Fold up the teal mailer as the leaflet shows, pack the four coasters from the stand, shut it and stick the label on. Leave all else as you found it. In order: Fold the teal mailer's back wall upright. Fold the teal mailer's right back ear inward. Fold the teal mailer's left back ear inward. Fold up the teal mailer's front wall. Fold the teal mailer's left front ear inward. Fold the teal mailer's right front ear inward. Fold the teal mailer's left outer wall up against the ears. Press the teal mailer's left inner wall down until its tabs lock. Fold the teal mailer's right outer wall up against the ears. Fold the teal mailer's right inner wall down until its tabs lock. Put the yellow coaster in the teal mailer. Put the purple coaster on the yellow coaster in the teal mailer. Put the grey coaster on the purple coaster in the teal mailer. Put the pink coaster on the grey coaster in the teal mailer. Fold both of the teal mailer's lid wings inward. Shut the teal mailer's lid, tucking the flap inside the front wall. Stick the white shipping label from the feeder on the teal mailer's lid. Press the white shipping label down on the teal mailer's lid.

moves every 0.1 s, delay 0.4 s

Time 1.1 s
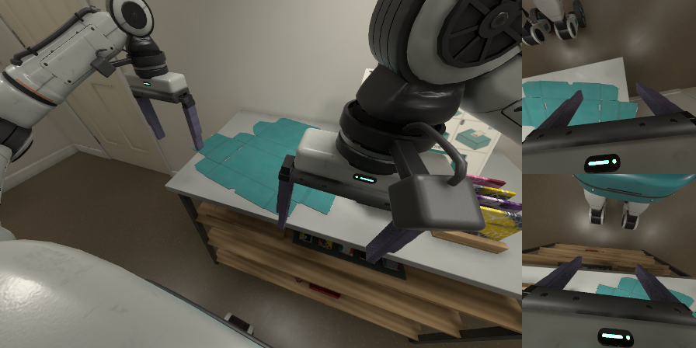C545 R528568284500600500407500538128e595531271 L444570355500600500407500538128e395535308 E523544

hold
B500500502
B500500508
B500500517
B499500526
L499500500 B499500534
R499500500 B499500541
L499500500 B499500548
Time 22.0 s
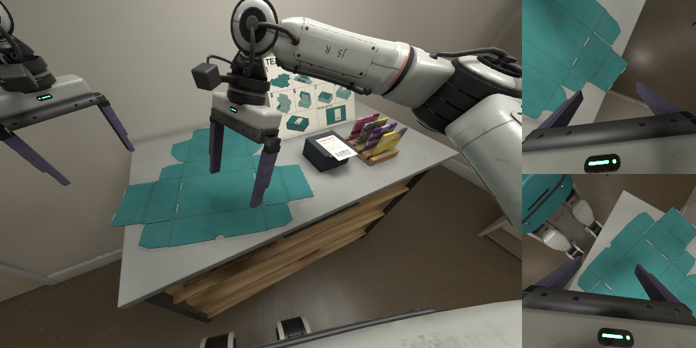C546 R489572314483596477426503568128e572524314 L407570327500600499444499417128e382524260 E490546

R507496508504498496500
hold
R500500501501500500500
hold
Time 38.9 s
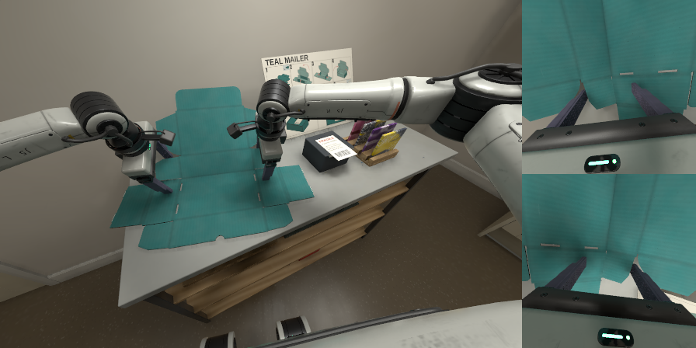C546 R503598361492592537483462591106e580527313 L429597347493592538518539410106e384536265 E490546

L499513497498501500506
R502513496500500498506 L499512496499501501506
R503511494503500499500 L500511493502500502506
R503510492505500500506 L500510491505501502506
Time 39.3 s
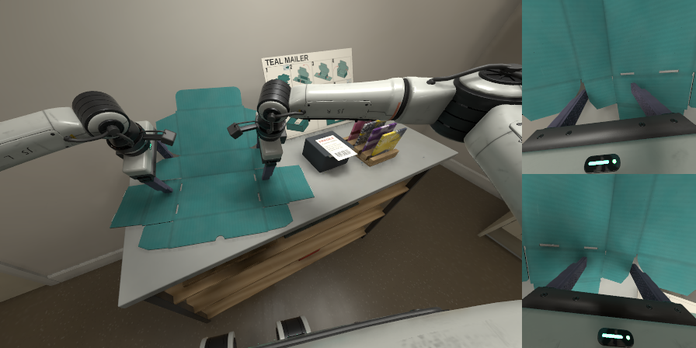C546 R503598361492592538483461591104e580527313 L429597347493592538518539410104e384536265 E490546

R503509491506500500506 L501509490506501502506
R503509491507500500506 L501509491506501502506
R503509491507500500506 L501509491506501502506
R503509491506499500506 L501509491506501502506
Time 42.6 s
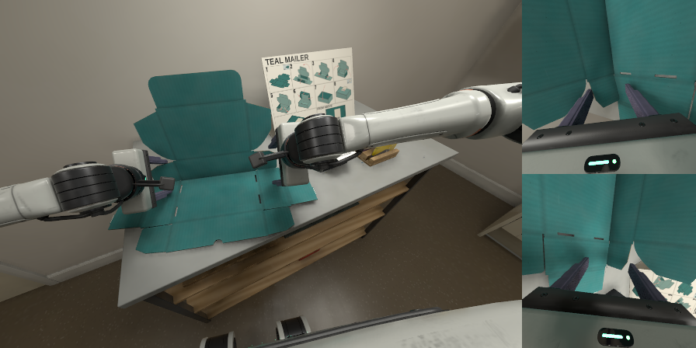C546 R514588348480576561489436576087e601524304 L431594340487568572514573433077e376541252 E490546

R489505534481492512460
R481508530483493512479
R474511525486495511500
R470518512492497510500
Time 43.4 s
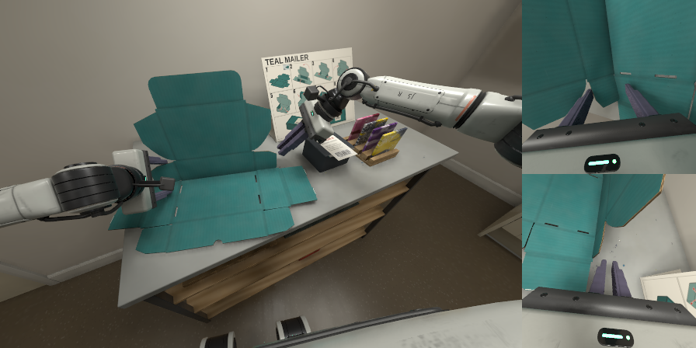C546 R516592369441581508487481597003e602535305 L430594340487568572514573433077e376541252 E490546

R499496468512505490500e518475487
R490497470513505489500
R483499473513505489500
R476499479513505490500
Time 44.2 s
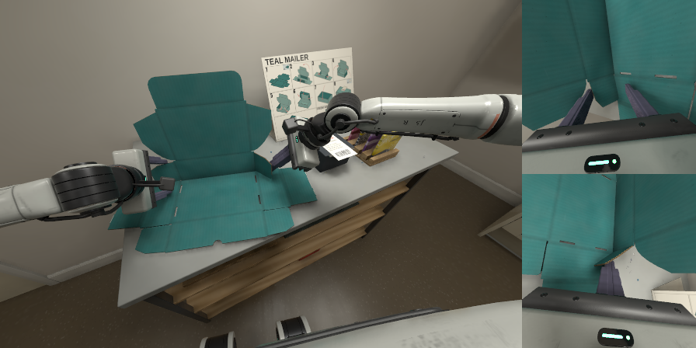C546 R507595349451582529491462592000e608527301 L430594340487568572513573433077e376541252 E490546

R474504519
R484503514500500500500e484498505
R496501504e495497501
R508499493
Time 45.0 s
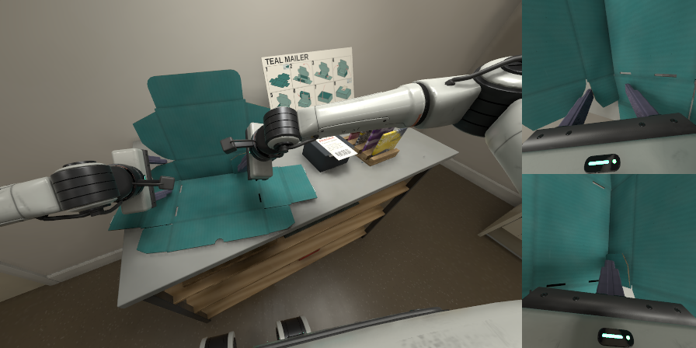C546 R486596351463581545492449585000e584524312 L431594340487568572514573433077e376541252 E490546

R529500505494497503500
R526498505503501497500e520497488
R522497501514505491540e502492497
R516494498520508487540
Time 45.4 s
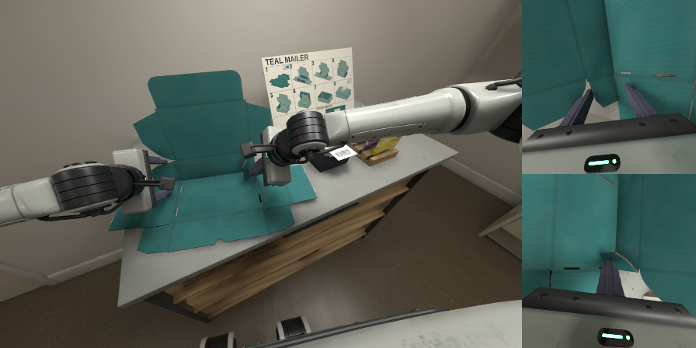C546 R497595345461581544493450586000e596524307 L431594340487568572514573433077e376541252 E490546

R511492498522508487540
R505491498524508488540
R500491497523507490540
R495494497514505494540
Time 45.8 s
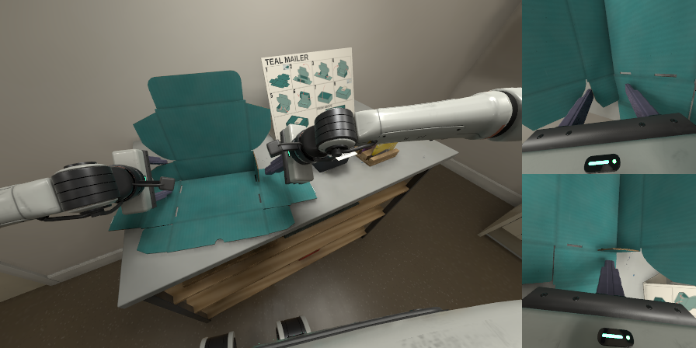C546 R509594346464580548492446584000e605524302 L430594340487568572514573433077e376541252 E490546

R491500498505502498540
R490503499501500500540
R490503499499500500540
R493502500499500500540
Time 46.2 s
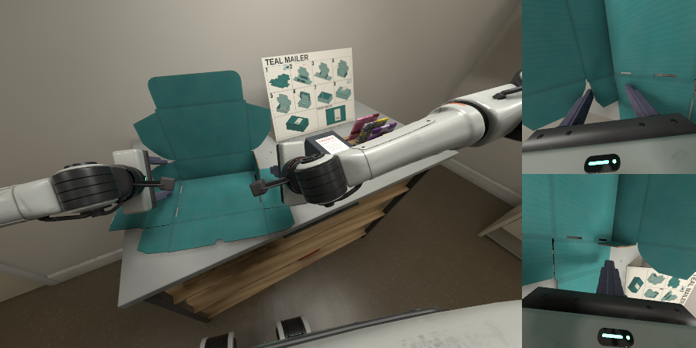C546 R512590345483562576489422561000e592523309 L431594340487568572514573433077e376541252 E490546

R497502501500500500527
R500501501
hold
R498500500
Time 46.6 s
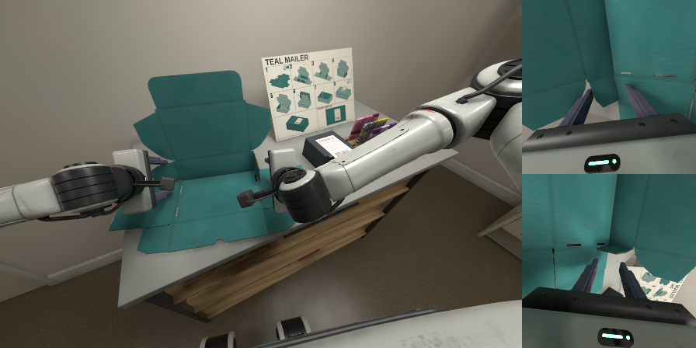C546 R508590344486559579489419558061e585524311 L430594340487568572514573433077e376541252 E490546

R488499498499500500500
R479499495498500500500
R482506496e480500505
R491513499499500500497
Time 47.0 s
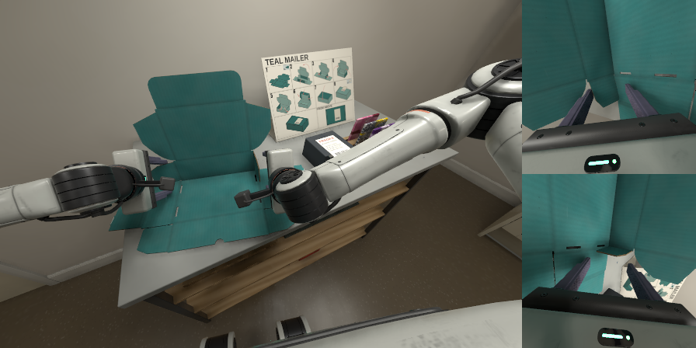C546 R507590344486559579489419558088e584525312 L430594340487568572514573433077e376541252 E490546

R497517500499500500500
R498517500498500500496
R499516500497500499500
R498515501 L499513496495500500514
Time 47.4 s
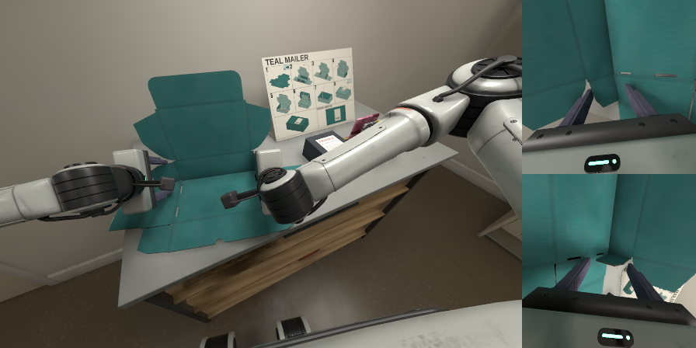C546 R501590342486560578489420559088e577525313 L431594340487568572514573433077e376541252 E490546

R499515501497500500500 L499510495
L500506494
L500502495
L500498497
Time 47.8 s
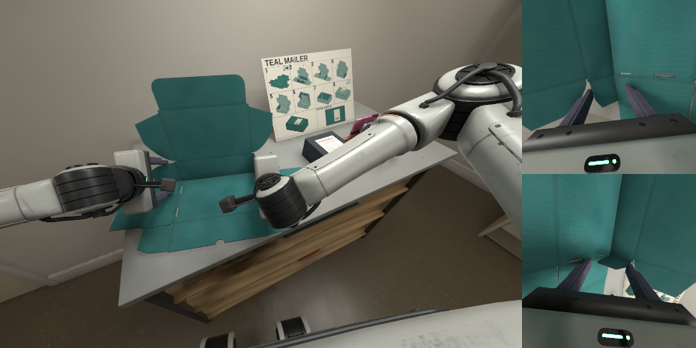C546 R501594342486561578489421560082e576526314 L431595341487568572513573433077e376541253 E490546

L501500498498501500500
L502499498499501500504
L503491491498501500500
R500515501498500500500 L501483484497501498490
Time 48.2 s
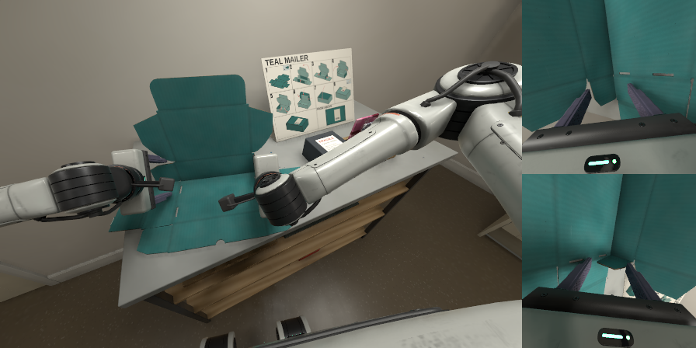C546 R501593342487562577488421561082e576526314 L431594339487570571513572432088e376540252 E490546

L489487481495503493490
R500514501 L474496485494505487460
L467501493491507482460
L467502501489507481460
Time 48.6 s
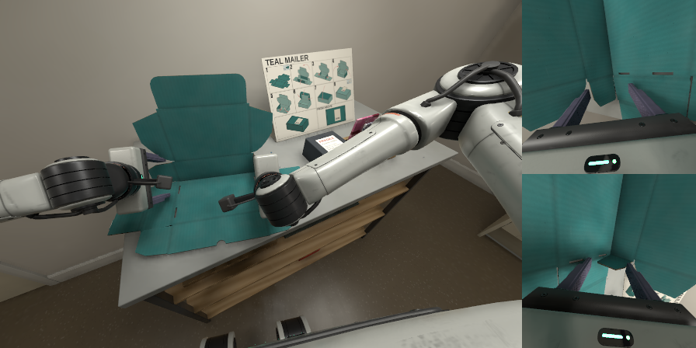C546 R501593342486562578488421560082e576526314 L431592337487571569513570430091e376539252 E490546

L472501514486507480460
L478503525484508480460
L489503532485508481460
L497505534486507483460
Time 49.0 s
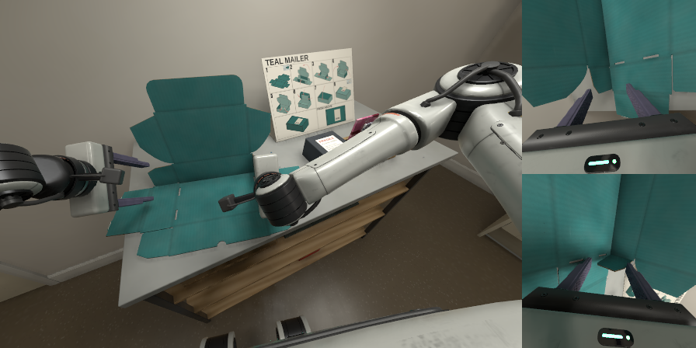C546 R500593342486562578488421561082e576526314 L422588330504578562519560423081e369536233 E490546

L506508534488506485460
L514511533490504486500
L522517522494503488500
L528522508499501491500e507511510
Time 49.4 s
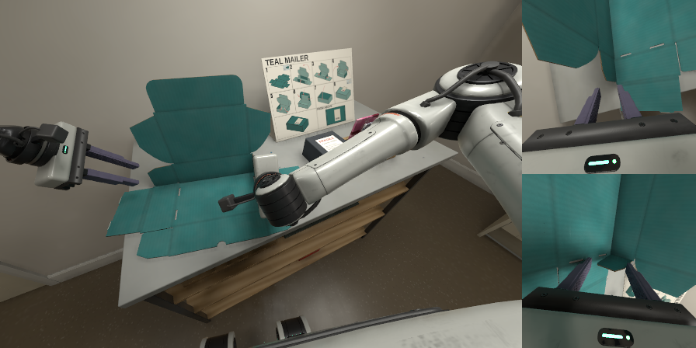C546 R500593342486562577488421561082e576526314 L413589339535584542524536410041e370537238 E490546

L520515490502499497500
L509505474503498503500
L506500469506496509500
L510499471508495513500
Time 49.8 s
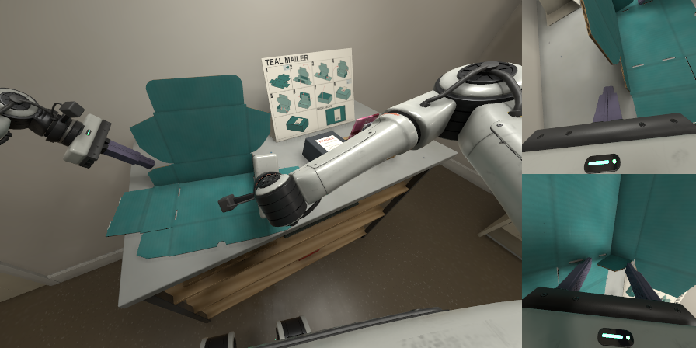C546 R500593342486562577488421561082e576526314 L419593351556579526522516404000e380541258 E490546

L518499475509495514500
L523500481509495514500
R501514501 L529501487509495514500
L532500495509495514500
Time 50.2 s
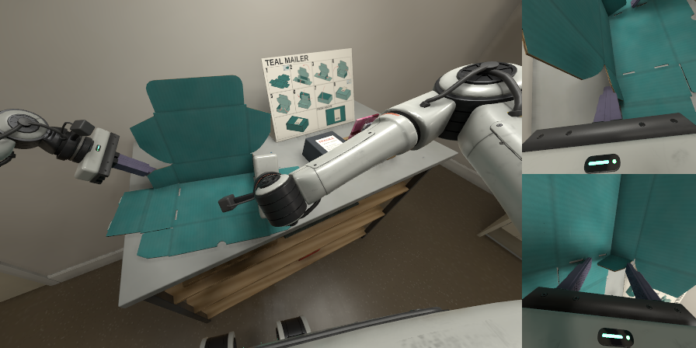C546 R500594342486562577488421561082e576526314 L426596342552579532524523406000e374541248 E490546

L533500505507496510500
L532501514504498505500
L526503522502500502500
L519503528
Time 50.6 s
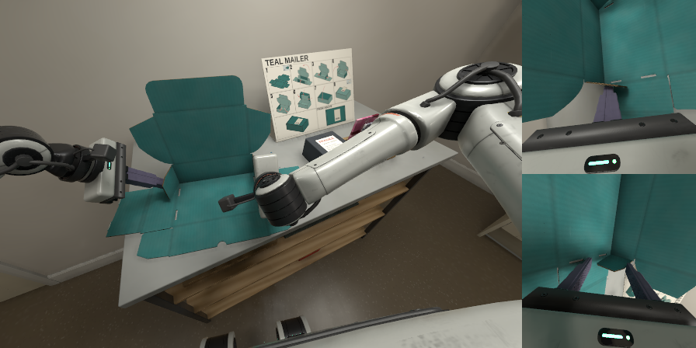C546 R500594342486562577488421561082e576526314 L435596334531582548525542413000e371537240 E490546

L510503520
R501514501498500500515
R500513504495500499500 L495500492e494496491
R500509508491500498532 L487499479
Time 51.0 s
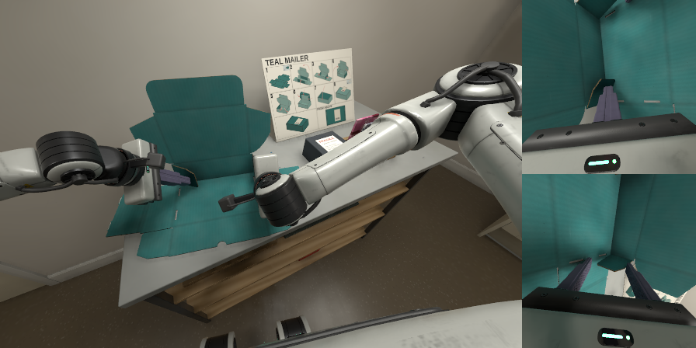C546 R500594342486562577489421561082e576526314 L448596338520581555523551417000e377537254 E490546

R499504511489500498500 L479499477499500499500
R499502509488500498460 L473500482497501497500
R499496496487499501460 L471501487494502495500
R498485485485497506490 L472498489492503494540
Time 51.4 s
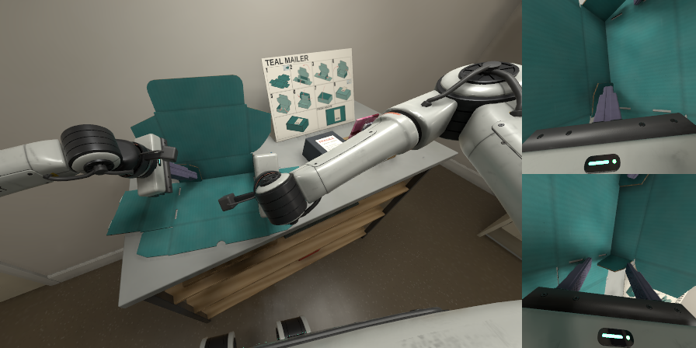C546 R500593342486563576488423562083e576526314 L450596341520581555523551417000e378537257 E490546

R495487479481495510460 L490491476488501501540
R493498477477494512460 L511486459483500510540
R492504477475494513460 L532488457481499515540e520475543
R489505479475494514460e523514493 L544494465479499514540
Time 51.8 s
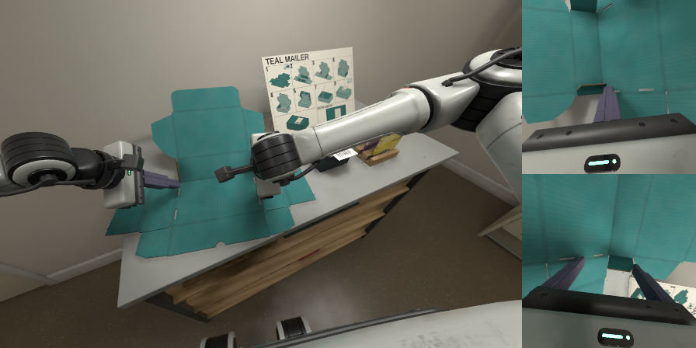C546 R500591344487576564487435575114e581521312 L439595332524582552524546415000e372536242 E490546

R481508491480494515460 L549498470478500513540
R474513504485495515460 L549500473479500512540
R470517510488496515463 L535515481486500509540
R471516512491497514500 L518530490493500504540
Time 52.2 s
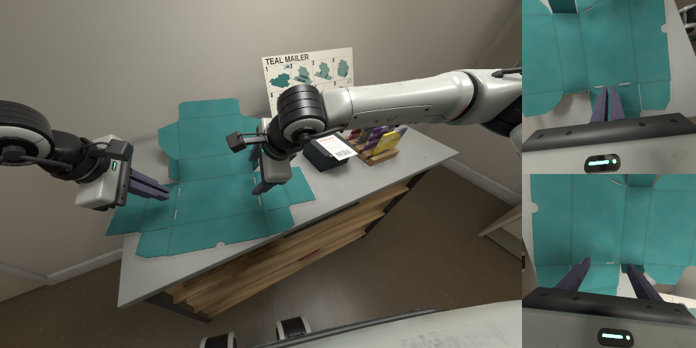C546 R497588335469589534489461591076e592523309 L443590318517593532520529406017e374530248 E490546

R481510508495498508500 L506525495497500501530
R493504503499499503500 L502510499
hold
L500500500
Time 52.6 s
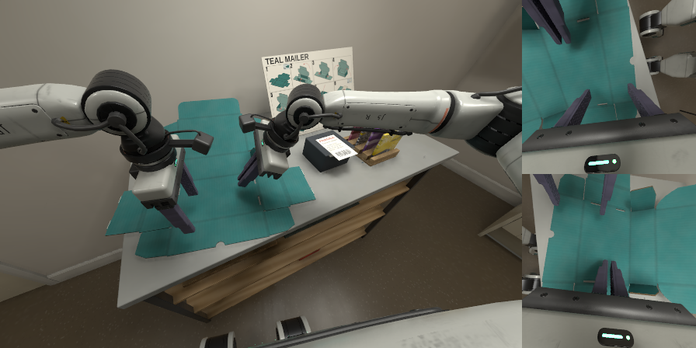C546 R486593334448585508487483598000e593533309 L462592307500600505518504402097e393523272 E490546

R500502500 L500501500
R499514499500499500500 L501508498500498500500
R499527497500497500500 L501516496500497500500
R499522498 L501518497500498499500
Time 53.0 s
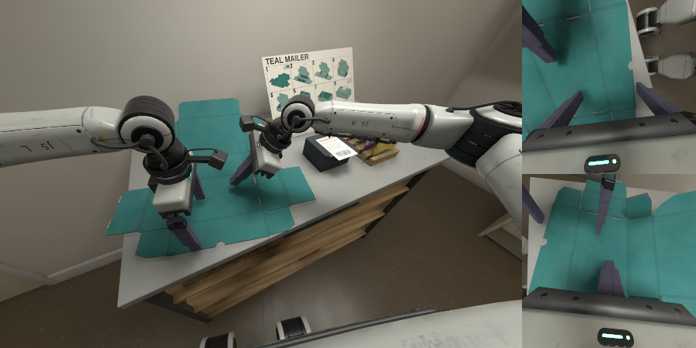C546 R482596336442581503486486598000e592538310 L463598306499600502518502402127e395526275 E490546

R500509499 L501516498500499499488
L500511500
hold
hold
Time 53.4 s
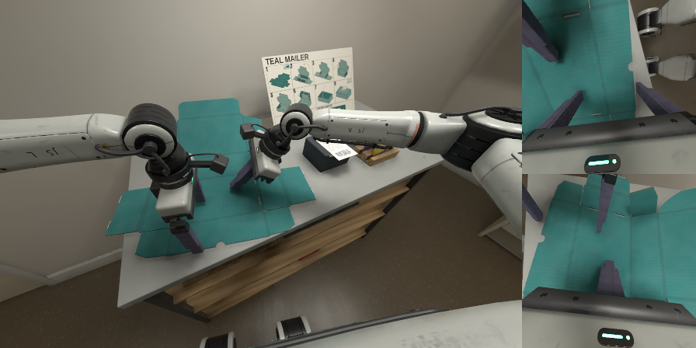C546 R481601335442581502484486598000e591541310 L464601305499600502520502402127e395528275 E490546

L499510500
hold
hold
L499509502497500500500
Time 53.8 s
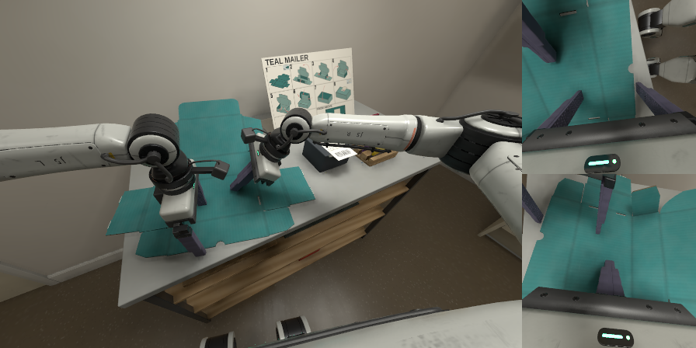C546 R481602336441581503484485598000e592541310 L464604306500600502521502402120e395529276 E490546

L498508503494500499496
L499506503490500498500
L498503504486500497500
L498503504486500497500
L498503504487500497500
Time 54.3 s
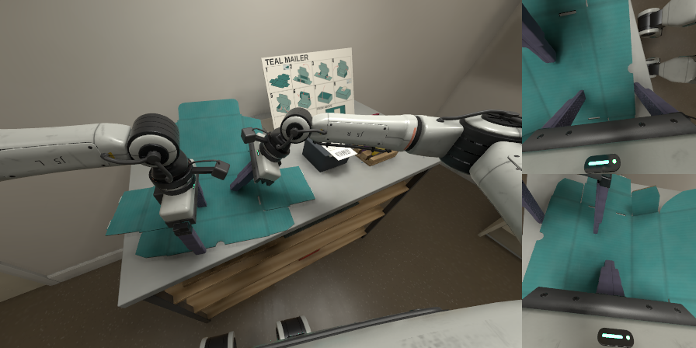C546 R481601336441581503484485598000e592541310 L464604306500600502520502402117e395529276 E490546

L499503504486499497494
L498503505486499497491
L498503505487499497500
L498504506489499498517
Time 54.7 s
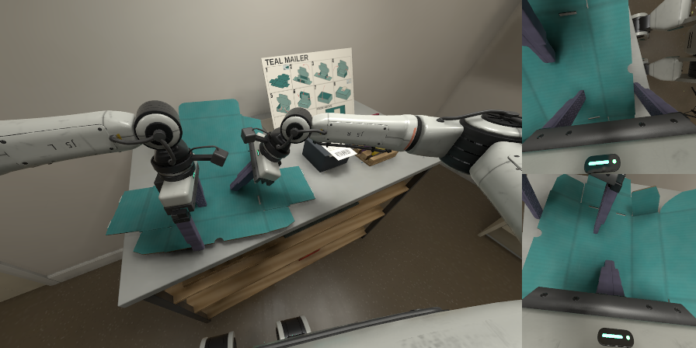C546 R481601336441581503484485598000e591541310 L464601306502599489520489403116e397530277 E490546

L499500502
L500496498499499500500
L500499496509499502500
L500503495520500504500
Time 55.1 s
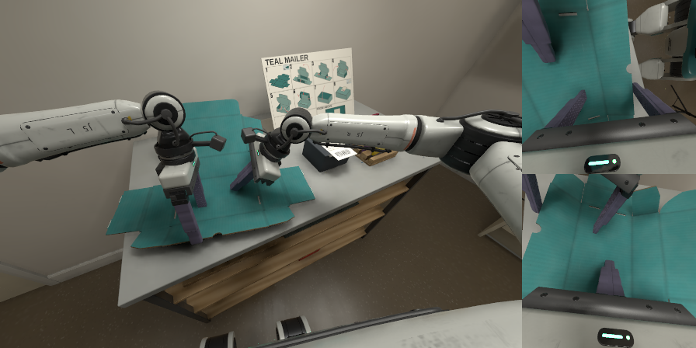C546 R481601336441581503484485598000e591541310 L464599307506596473519472406110e400532280 E490546

L500507495525500505500e485486487
L501506497526500505500
L500501500526500505500
L500497502524500505500
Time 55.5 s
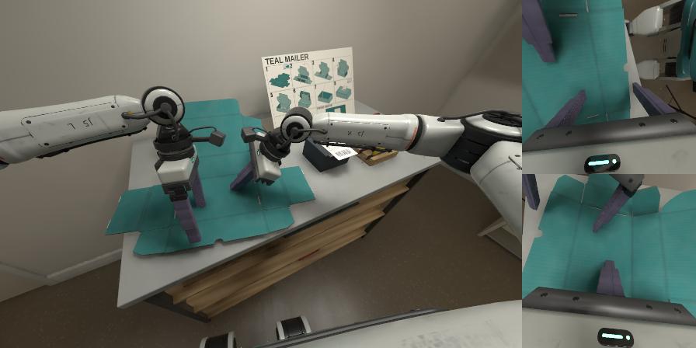C546 R481601336441581502484485598000e592541310 L464597305506596474520474406123e399530279 E490546

L500496502515500503500
hold
L499501501500500500500
hold
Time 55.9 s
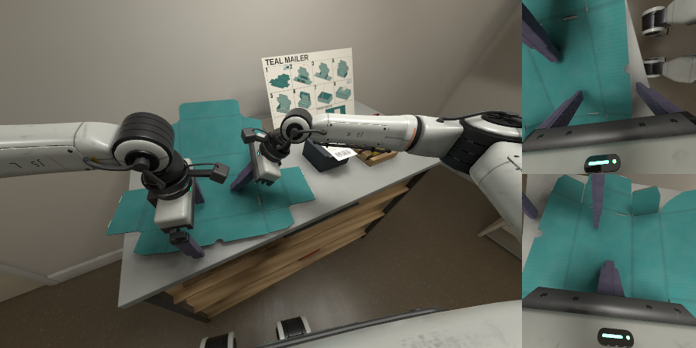C546 R481602336441581503484485598000e592541310 L464600304497599514520514403128e394525274 E490546

L499501501
L498498504502500500500
L497494508505500501500
L497486512505501501500
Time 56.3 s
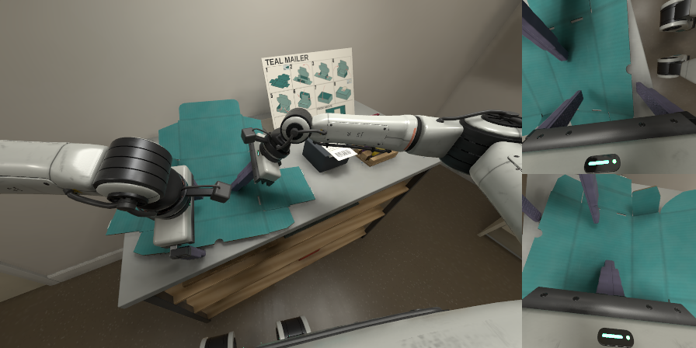C546 R481602336441581503484485598000e592541310 L464599304494596527520528406128e394524274 E490546

L497480513503501501500
L496476518
L497477521
L497480525
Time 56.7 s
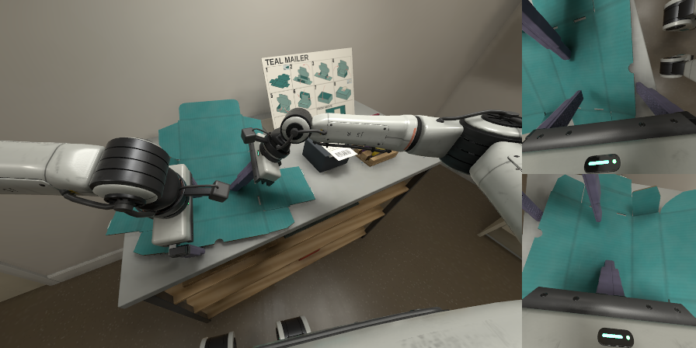C546 R481602336441581503484485598000e592541310 L463597306494595531520531407128e394523273 E490546

L496484528e502492499
L495489531
L494494531
L494500531
